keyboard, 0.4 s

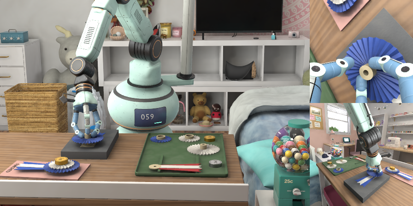R -246 524 1749, 11 82 -56, -15 57 81, 27, tips 0 -21 147, 18 11 146, -18 11 147. Camera 599, 0 23 97, 100 2 0

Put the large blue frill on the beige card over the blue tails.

> f10 x2 middle 1 -1 -1
